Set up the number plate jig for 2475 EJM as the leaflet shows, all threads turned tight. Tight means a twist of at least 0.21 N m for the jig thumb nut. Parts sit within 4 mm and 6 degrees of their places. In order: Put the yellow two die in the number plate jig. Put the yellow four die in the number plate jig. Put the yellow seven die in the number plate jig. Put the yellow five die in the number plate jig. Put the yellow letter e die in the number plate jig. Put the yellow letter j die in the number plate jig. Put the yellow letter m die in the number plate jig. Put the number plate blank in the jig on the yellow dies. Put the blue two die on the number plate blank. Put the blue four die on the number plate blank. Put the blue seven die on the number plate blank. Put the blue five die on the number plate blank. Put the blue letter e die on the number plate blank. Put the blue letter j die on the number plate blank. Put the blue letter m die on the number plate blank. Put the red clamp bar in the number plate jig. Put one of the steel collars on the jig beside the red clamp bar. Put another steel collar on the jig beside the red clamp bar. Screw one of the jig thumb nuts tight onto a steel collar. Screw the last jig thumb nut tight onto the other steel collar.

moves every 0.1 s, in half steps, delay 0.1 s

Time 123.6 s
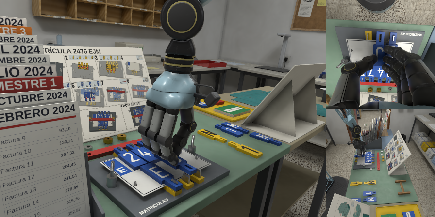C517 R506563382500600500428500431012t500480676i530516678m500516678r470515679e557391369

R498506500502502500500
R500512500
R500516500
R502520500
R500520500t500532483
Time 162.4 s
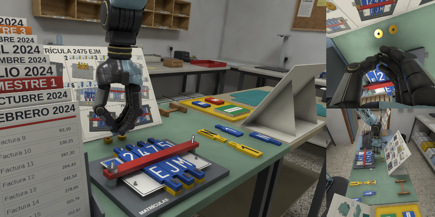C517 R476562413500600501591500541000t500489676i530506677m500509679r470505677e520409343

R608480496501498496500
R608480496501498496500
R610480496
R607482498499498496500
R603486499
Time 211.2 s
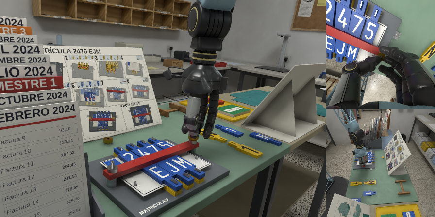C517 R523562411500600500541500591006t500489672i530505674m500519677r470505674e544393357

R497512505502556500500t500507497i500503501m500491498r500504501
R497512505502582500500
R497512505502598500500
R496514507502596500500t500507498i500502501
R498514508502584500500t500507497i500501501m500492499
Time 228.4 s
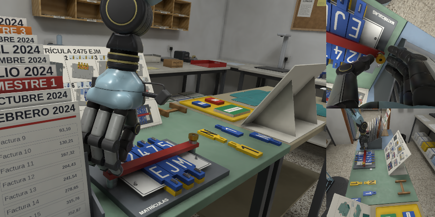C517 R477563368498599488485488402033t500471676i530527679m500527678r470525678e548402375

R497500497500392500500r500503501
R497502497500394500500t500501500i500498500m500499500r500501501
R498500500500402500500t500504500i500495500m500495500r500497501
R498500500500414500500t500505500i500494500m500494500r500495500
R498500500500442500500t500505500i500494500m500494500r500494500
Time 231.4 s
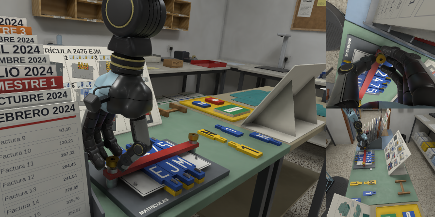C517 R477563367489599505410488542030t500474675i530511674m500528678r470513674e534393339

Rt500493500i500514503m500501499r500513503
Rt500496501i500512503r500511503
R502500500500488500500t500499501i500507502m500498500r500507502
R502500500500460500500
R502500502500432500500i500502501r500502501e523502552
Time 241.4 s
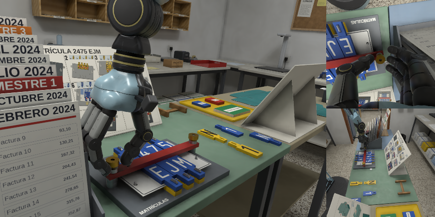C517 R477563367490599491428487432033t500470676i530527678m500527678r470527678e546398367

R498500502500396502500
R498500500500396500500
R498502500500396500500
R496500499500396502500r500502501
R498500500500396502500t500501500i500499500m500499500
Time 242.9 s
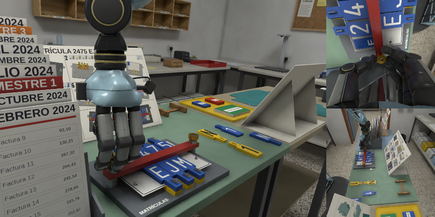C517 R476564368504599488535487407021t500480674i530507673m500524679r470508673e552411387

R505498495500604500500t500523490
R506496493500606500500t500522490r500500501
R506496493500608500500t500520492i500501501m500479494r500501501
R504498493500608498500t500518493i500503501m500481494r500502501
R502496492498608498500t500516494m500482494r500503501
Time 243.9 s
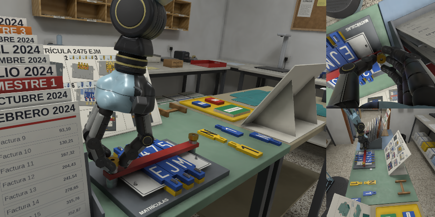C517 R477564367487599498401487494022t500479675i530511675m500524679r470512675e541395356

R497496495502594498500t500508497i500499500m500491497r500499500
R497496497502586500500t500501500i500499500m500499500r500499500
R497498497502566500500t500499500i500500499m500501500r500500499
R496498499500534500500i500501500r500501500
Rt500500499i500502500m500501500r500502500
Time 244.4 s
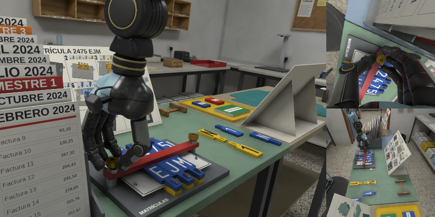C517 R477563367488599504412488546026t500476676i530511675m500525679r470512675e534393340

R500498502500502500500t500500499i500502500r500502500
Rt500497499i500505500m500505500r500505500
Rt500495500i500511502m500504500r500510502
Rt500494500i500512503m500502499r500511503
Rt500497500i500510502m500499499r500509502
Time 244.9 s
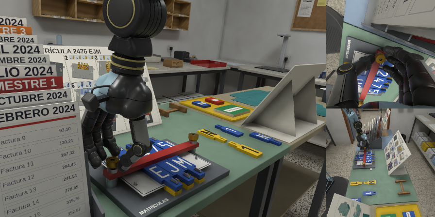C517 R477563367488599504412488547034t500471676i530522677m500529679r470523677e534393340

R502500500500486500500t500499500i500506501r500505501
R502502500500460500500i500503501r500503501
R502502502500432500500m500499500
R502500502500414500500
R500498502500404502500t500501500e536510578
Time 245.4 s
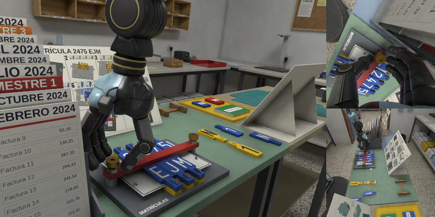C517 R477563367488599499401488498034t500470676i530527678m500527678r470527678e538394350

R500498502500398502500
R498500502500396502500i500501500
R498500502500396502500
R498500502498396502500
R499500504498396502500
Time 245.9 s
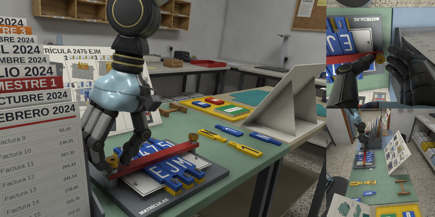C517 R477563367492599489443487419033t500471676i530527678m500527678r470527678e547399370

R500502502500396502500
R498502502500396502500
R496500499500396500500
R496500499500396500500
R497500497500400502500t500502500i500497500m500497500r500497500
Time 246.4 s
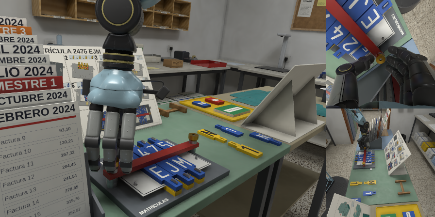C517 R476563367503599487531487406033t500471676i530527678m500527678r470526678e552409385

R498500498500412502500t500504500i500495500m500495500r500495500
R500500500500434500500t500504500i500495500m500495500r500495500
R500502500500466500500t500504500i500495500m500495500r500495500
Rt500504500i500495500m500495500r500496500
Rt500504500m500499500
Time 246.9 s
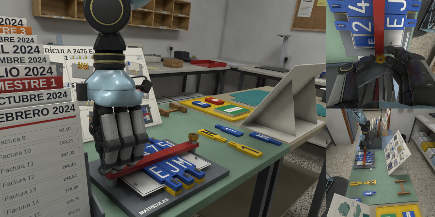C517 R476563367507599489565487425023t500475676i530520678m500522679r470520678e553414390

R500500500500512500500t500503499i500499499m500497499r500498499
R500500500500538498500t500514494i500494497m500491496r500493497
R502500498500566498500t500524489i500489495m500485494r500488495
R502500498500588500500t500527487i500488495m500483493r500487495
R504498499500600500500t500527487i500490496m500481493r500490496
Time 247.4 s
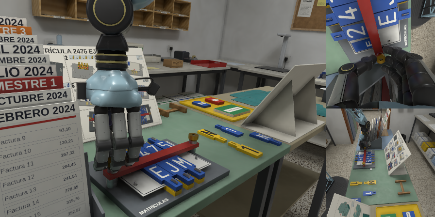C517 R476564368503599487529487405020t500479674i530510674m500523678r470509674e552410386

R505498497500604500500t500525488i500495499m500480493r500495498
R506498493500606498500t500523490r500498500
R504496493500606498500t500520491i500501501r500501501
R502496492500606498500t500518492i500502501m500481494r500502501e475460429
R502496492500606500500t500517494i500503502m500482495r500503502e470462423
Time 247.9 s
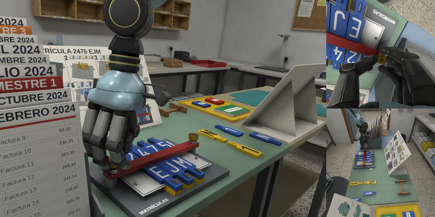C517 R477564368492599489441487420019t500480674i530506673m500523678r470505673e548401373

R501498494500606500500t500515494i500503502m500483495r500503502e467466419
R499498494500606500500t500514494i500503501r500503501
R497498493500604498500t500512495i500503501m500486496r500503501
R497498495500602498500t500510496i500504501m500487496r500503501
R497498495500596498500t500507498i500502501m500491498r500501501
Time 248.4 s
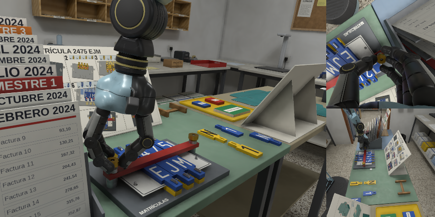C517 R477564367487599499401487508020t500479675i530511675m500523679r470509675e540394353

R497496497502578500500t500502500i500499500m500498500r500499500
R497498497502556500500t500500499m500501500
R498498500502530500500t500500499i500499499r500500499
Rm500501499
Rt500500499i500502500m500501500r500502500
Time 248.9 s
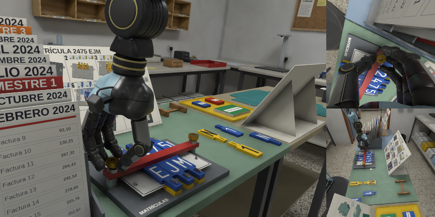C517 R477563367488599504409487540025t500476675i530510674m500524679r470509674e535393341

Rt500498499i500504500m500504500r500504500
Rt500494500i500512502m500505500r500512502
Rt500492501i500513503m500503500r500514503
Rt500494501i500512503m500500499r500512503
R500500500500490500500t500498501r500508502
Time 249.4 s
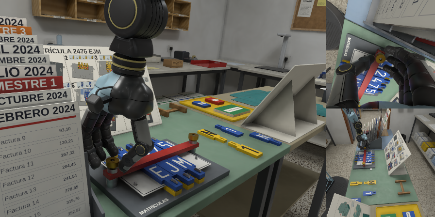C517 R477563367488599504409487540035t500470675i530523677m500528678r470522677e535393341

R500500500500462500500t500501501i500504501
R502500500500432500500t500502500
R502500502500414500500t500501500
R502500502500406502500r500501500
R500500502500398502500
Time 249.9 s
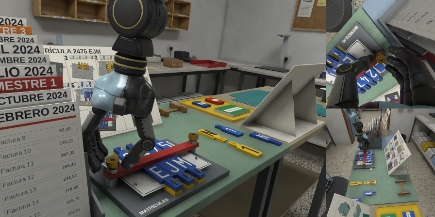C517 R477563367487599498402487484033t500471676i530526678m500527678r470526678e541394355

R498500502500392502500
R498500502500390502500i500501500
R498500502500390502500e533534581
R499500504500390502500
R498500502500390502500
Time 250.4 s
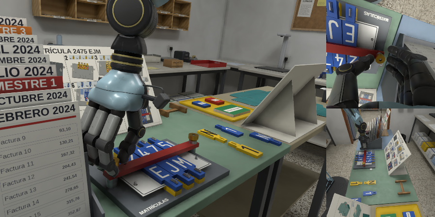C517 R477563368494599488468487406033t500471676i530527678m500527678r470526678e550402376

R498502500500390502500
R496500499500390502500
R497500497500394502500t500503500i500497500m500498500r500497500
R498500500502406502500t500505500i500495500m500496500r500495500
R500502500502430500500t500505500i500495500r500495500
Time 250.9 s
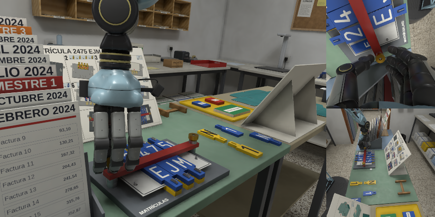C517 R476563368504599487550487414030t500473676i530525678m500526678r470525678e554413390

R498500498500464498500t500505500i500495500m500496500r500495500
R500500500500490498500t500501500i500495500m500496500r500495500
Rm500496500
R500500498500514500500t500510496i500496498m500496498r500496498
R500502500500540498500t500523491i500491496m500490496r500491496
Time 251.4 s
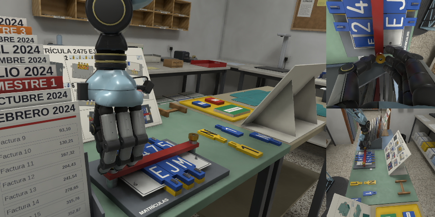C517 R476563367506599488558487419022t500476675i530517677m500522678r470517677e553414390

R502502500500568498500t500531485i500487494m500486494r500487494
R504498499500590498500i500489496m500484495
R507498495498602500500t500526488i500493498m500481494r500493498
R506498493498604500500t500523489i500498500r500498500
R504498491498604498500t500521491i500500501m500481494r500501501
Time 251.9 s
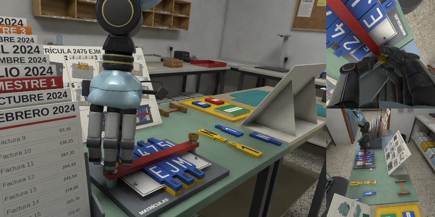C517 R477564369496599487480486403019t500482674i530505673m500524678r470505673e552406383

R504498491498604498500t500518492i500502501m500482494r500502501
R502498490500606498500t500516494i500503501m500483495r500503502
R500498492500606498500t500515494i500503501m500485495r500503501
R500498492500604498500t500514495i500503501r500503501
R497498493500604500500t500513495i500503501m500486496r500503501
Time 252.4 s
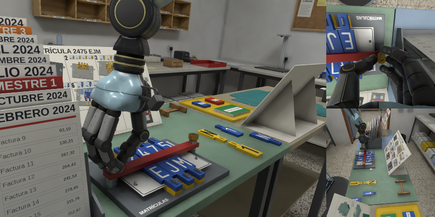C517 R477564368489599492415486450020t500480675i530508674m500524678r470509674e546397366

R497498493500604500500m500487496
R497498495500602498500t500513495
R495498495500596498500t500508497m500492498
R495498497500586498500t500501500i500499500m500498500r500499500
R496498499500568500500t500499500i500499500m500501500r500500499
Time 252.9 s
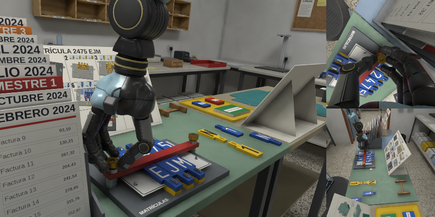C517 R477564367487599502406488532021t500479675i530510675m500524678r470510675e536393346

R496498499502538500500i500501500r500501500
Rt500500499m500501500
Rt500500499i500502500m500502500r500502500
R500500502500500500500t500497499i500504500m500505500r500504500
Rt500494500i500512502m500505500r500512502
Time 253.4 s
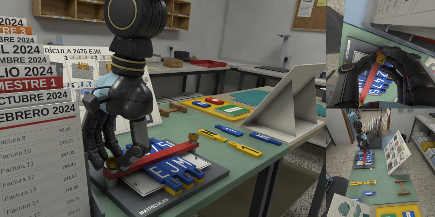C517 R477563367488599504413487547027t500476675i530512675m500526678r470512674e534393341

Rt500493501i500513503m500503500r500513503
Rt500496501i500511503m500501500r500511503
R500500500500488500500m500499500
R500500500500462500500i500503501m500498500r500503501
R502500502500436500500i500502500
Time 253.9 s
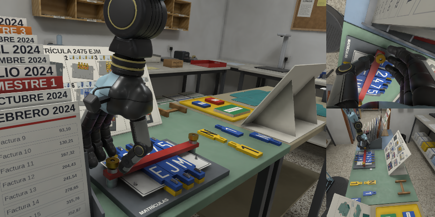C517 R477564367488599503408487537035t500470676i530525678m500529678r470526678e535393344

R502500502500416502500e533506569
R502500502500406502500m500499500r500501500
R500500502500400502500
R499498504500398502500
R498500502500398502500
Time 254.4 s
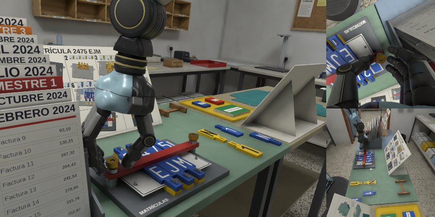C517 R477563367488599494411486457033t500470676i530527678m500527678r470527678e544396363

R498500500500398502500
R498500502500398502500
R500500502500398502500
R498500502500398502500
R496500499500398502500
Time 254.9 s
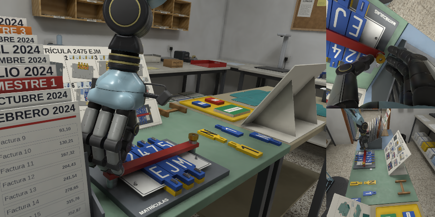C517 R477563368496599487481486403033t500470676i530527678m500527678r470526678e552405381

R496502499500398500500
R498502498500402500500t500503500i500498500m500497500r500498500
R498500498500414502500t500505500i500495500m500495500r500495500
R498500500502432502500t500505500m500495500
R500500500502462500500t500505500i500495500m500495500r500495500
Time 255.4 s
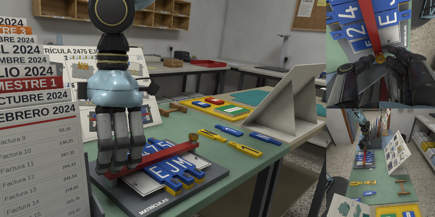C517 R476563368506599489560488421026t500474676i530523678m500523678r470523678e553414390

R500502498500488500500t500499500i500495500m500499500r500495500
Rt500507497i500497499m500495498r500497499
R502500500500510500500t500519492i500492497m500489496r500492497
R502500500500534500500t500530486i500488494m500484494r500487494
R502500498500562500500t500530486i500488495m500483494r500488495
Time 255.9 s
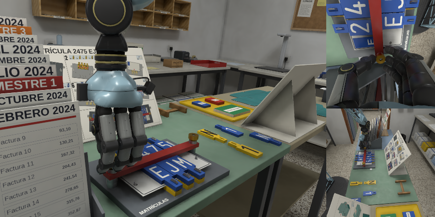C517 R476564368504599488549487413021t500479674i530511674m500523678r470511674e553414390

R505498497498586498500i500492497m500480493r500491497
R505496495498598498500t500526488m500478493
R506496493498604498500i500498500r500498500
R506498493500604498500t500523490i500500501r500500501
R502498492500604498500t500520491i500501501m500479492r500502501
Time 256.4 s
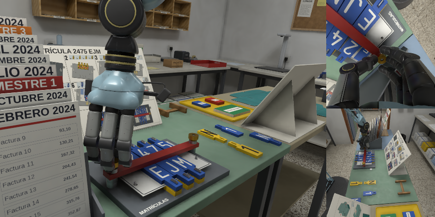C517 R477564368495599487465487407019t500482674i530506673m500524679r470505673e551405381

R502498490498604500500t500517493i500503501m500480493r500503501
R500498492498606500500t500515494i500503501m500481493r500504501
R500498492500606498500t500514495i500504502m500482494r500504502
R497498493500604498500t500513495m500483494
R497498493500604498500
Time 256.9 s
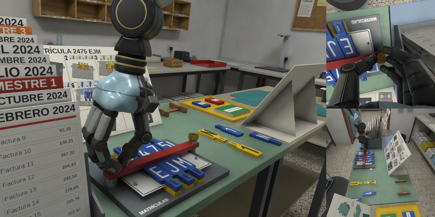C517 R477564368488599494408487463020t500480675i530510675m500524679r470510675e544396363

R497498495500602500500t500513495r500501500
R495498495500594500500t500509497m500488497
R495496497502572500500t500503499m500497499
R496498499502548500500t500499500m500501500
R496498499502524500500i500501500
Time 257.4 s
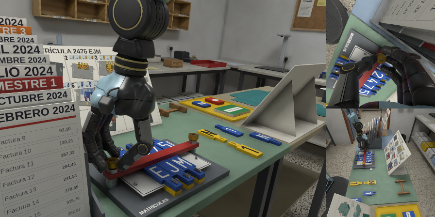C517 R477564367487599502406487531022t500478675i530510675m500524679r470510675e537393346

Rm500501500r500501500
Rt500500499i500502500m500501500r500502500
Rt500498499i500504500m500504500r500504500
Rt500494500i500511502m500505500r500511502
R500500502t500493500i500512502m500503499r500512502
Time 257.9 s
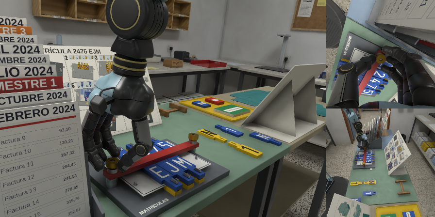C517 R477564367487599503407487535029t500475675i530515675m500528679r470515675e536393344

Rt500494500i500510502m500500499r500511502
R502500500500492500500t500498501i500506502m500498500r500507502
R502500500500464500500i500504501
R502500500500436500500m500499500
R502500502500414502500
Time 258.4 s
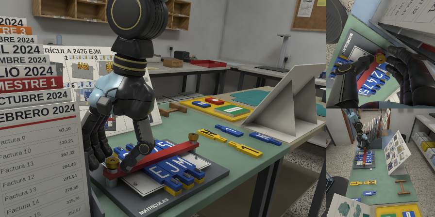C517 R477564367487599500401487505033t500470676i530526678m500527678r470526678e538394350

R500500502501404504500
R499500504501398504500e542520585
R498500502501394504500
R498500502500390502500
R499500504500390502500
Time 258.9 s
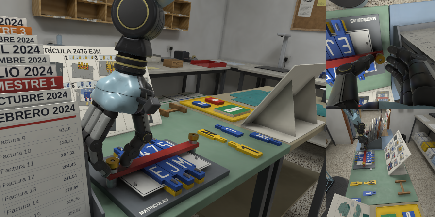C517 R477564367489599490431485429033t500471676i530527678m500527678r470526678e549399371

R499500504500392502500
R498500500501392504500
R496500499501392504500
R498500500501392504500e511544550
R498502500502396502500t500503500i500498500m500497500r500497500
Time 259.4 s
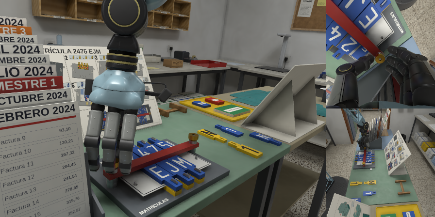C517 R477564367499599485520486403033t500471676i530527678m500527678r470526678e555410388

R498500500502406502500t500505500i500496500m500495500r500495500
R498500500502430500500t500505500m500495500r500495500
R498500500500464498500t500505500i500496500m500495500r500495500
R498502498t500501500i500496500m500499500r500496500
Ri500496501
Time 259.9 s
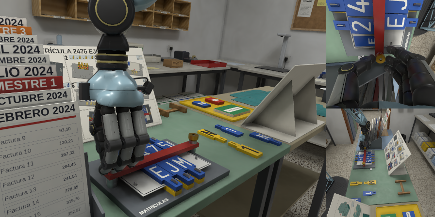C517 R476564368506599487565487425025t500475676i530521678m500524679r470519678e555416393

R502500498502514498500t500505499i500499500m500496499
R502500498500542498500t500517493i500494497m500490496r500493497
R502500498498570498500t500528488i500488495m500484495r500487495
R504500501498590498500t500531485i500488495m500483494r500486494
R506498499498602498500i500491497m500482494
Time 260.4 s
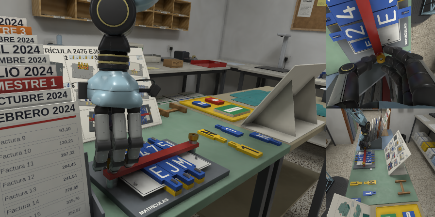C517 R476564368501599486528486405019t500480674i530510674m500523678r470508674e554412389

R505498495498606498500t500525489i500496499m500480493r500496499
R506498493498606498500t500521491i500500501m500480493r500500501
R504498491498606498500t500518493i500502502m500481494r500503502
R502498490497606497500t500515494i500504501m500485495r500504502
R502498492497604497500t500513495i500504501m500486496r500504502
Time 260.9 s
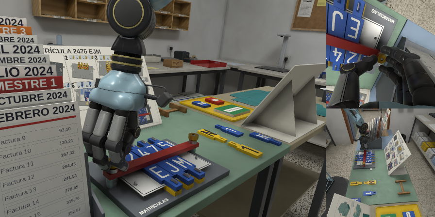C517 R477564368489599488433484428020t500480675i530509674m500524679r470507674e550401376

R500498492499604496500t500512496i500504502m500488497r500504502
R500498492499606496500t500511496i500503501m500486496r500503501
R497500493498606498500t500510497i500503501r500503501
R497500493498602498500t500510496m500488496
R497498495500596498500t500506498i500501500m500493498r500501500
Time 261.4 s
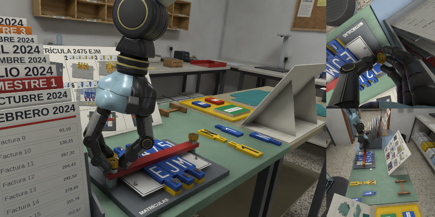C517 R477564367486599498401486510020t500479675i530514676m500523679r470511676e541395356

R497498495500588498500t500501500i500499500m500499500r500499500
R497498497500568498500t500500499i500499500m500501500
R496500499500538498500t500500499i500500499r500500499
Rt500500499i500501500m500501500r500501500
Rt500500499i500502500m500502500r500502500
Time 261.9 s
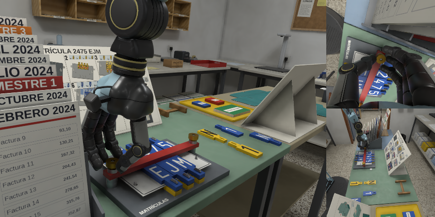C517 R477564367487599503413488547024t500476675i530514675m500524679r470511675e535393343

Rt500497500i500505501m500504500r500505501
R500500500t500493500i500510501m500505499r500512501
Rt500493500i500510502m500502499r500513502
Ri500508502r500510502
R502500500500488500500t500499500i500505501m500499499r500506501
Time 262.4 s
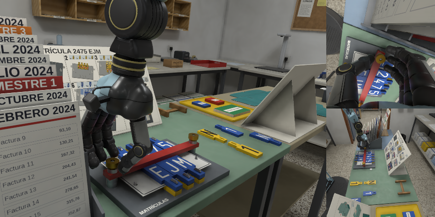C517 R477564367487599503412487547035t500469675i530525678m500528678r470524678e535393343

R502500500500462502500m500499500r500503501
R502500502502434502500
R501500504502416502500
R500500502502406502500
R500500502500398502500
